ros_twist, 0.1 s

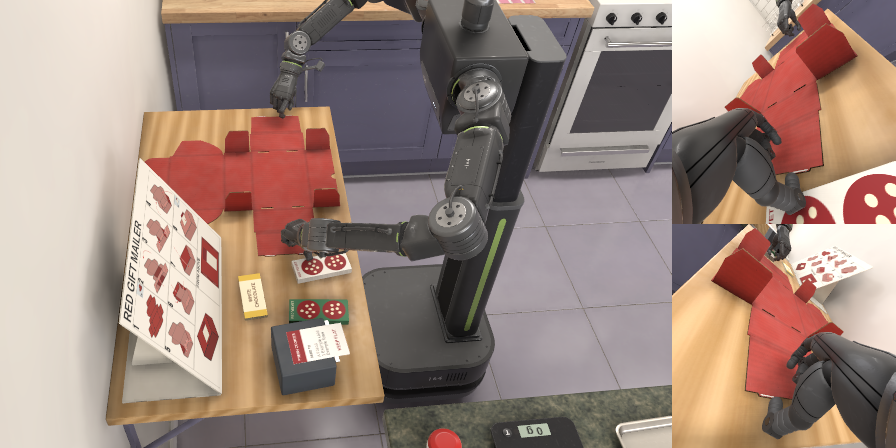R 458 -258 16, 6 12 -99, 42 90 14, 25, tips 13 13 91, 13 65 91, 5 36 63, -8 34 56, -18 33 50. L 461 258 15, 6 -12 -99, -42 90 -14, 25, tips 13 -13 91, 13 -65 91, 5 -37 62, -8 -34 56, -18 -32 50. Base. Camera 565 1305 1200, -12 -68 -72, -99 12 5

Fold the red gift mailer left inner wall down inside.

right_twist: {linear: {x: 0.163, y: -0.003, z: 0.001}, angular: {x: 0.00, y: 0.00, z: 0.00}}
right_gripper: {position: 0.025}
right_thumb: {thumb_x: 0.000, thumb_y: 0.000, thumb_z: 0.000}
right_index: {index_x: 0.000, index_y: 0.000, index_z: 0.000}
right_middle: {middle_x: 0.000, middle_y: 0.000, middle_z: 0.000}
right_ring: {ring_x: 0.000, ring_y: 0.000, ring_z: 0.000}
right_little: {little_x: 0.000, little_y: 0.000, little_z: 0.000}
left_twist: {linear: {x: 0.166, y: 0.002, z: 0.011}, angular: {x: 0.00, y: 0.00, z: 0.00}}
left_gripper: {position: 0.025}
left_thumb: {thumb_x: 0.000, thumb_y: 0.000, thumb_z: 0.000}
left_index: {index_x: 0.000, index_y: 0.000, index_z: 0.000}
left_middle: {middle_x: 0.000, middle_y: 0.000, middle_z: 0.000}
left_ring: {ring_x: 0.000, ring_y: 0.000, ring_z: 0.000}
left_little: {little_x: 0.000, little_y: 0.000, little_z: 0.000}
cmd_vel: {linear: {x: 0.000, y: 0.000}, angular: {z: 0.00}}
